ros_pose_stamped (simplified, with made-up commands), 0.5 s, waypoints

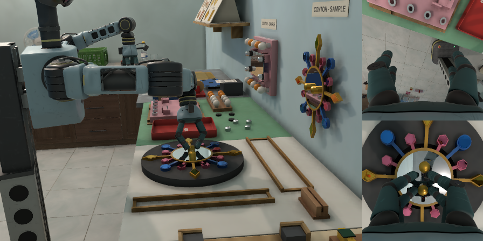R 447 -196 62, -10 -41 -91, -97 24 0, 19, tips 19 -18 131, 19 18 131, -19 18 131, -19 -17 130. L 383 395 227, 0 0 -100, 0 -100 0, 112, tips 19 66 131, 19 -66 131, -19 -66 131, -19 66 131. Base. Camera 53 -1240 488, 31 90 -29, 94 -34 -4
right_pose: {position: {x: 0.4470, y: -0.1962, z: 0.0616}, orientation: {x: 0.602, y: -0.769, z: 0.135, w: 0.170}}
right_gripper: {position: 0.0190}
right_thumb: {thumb_x: 0.0186, thumb_y: -0.0176, thumb_z: 0.1314}
right_index: {index_x: 0.0186, index_y: 0.0175, index_z: 0.1313}
right_middle: {middle_x: -0.0186, middle_y: 0.0184, middle_z: 0.1309}
right_ring: {ring_x: -0.0186, ring_y: -0.0174, ring_z: 0.1304}
left_pose: {position: {x: 0.3827, y: 0.3952, z: 0.2267}, orientation: {x: 1.000, y: -0.001, z: -0.001, w: 0.000}}
left_gripper: {position: 0.1117}
left_thumb: {thumb_x: 0.0186, thumb_y: 0.0661, thumb_z: 0.1310}
left_index: {index_x: 0.0186, index_y: -0.0661, index_z: 0.1310}
left_middle: {middle_x: -0.0186, middle_y: -0.0661, middle_z: 0.1310}
left_ring: {ring_x: -0.0186, ring_y: 0.0661, ring_z: 0.1310}
base: {forward: 0.0000, left: 0.0000, turn_left: 0.000}

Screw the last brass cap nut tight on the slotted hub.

right_pose: {position: {x: 0.4447, y: -0.1964, z: 0.0614}, orientation: {x: 0.549, y: -0.807, z: 0.123, w: 0.180}}
right_gripper: {position: 0.0178}
right_thumb: {thumb_x: 0.0186, thumb_y: -0.0157, thumb_z: 0.1309}
right_index: {index_x: 0.0186, index_y: 0.0151, index_z: 0.1303}
right_middle: {middle_x: -0.0186, middle_y: 0.0120, middle_z: 0.1298}
right_ring: {ring_x: -0.0186, ring_y: -0.0132, ring_z: 0.1298}
left_pose: {position: {x: 0.3825, y: 0.3953, z: 0.2267}, orientation: {x: 1.000, y: -0.001, z: 0.000, w: 0.000}}
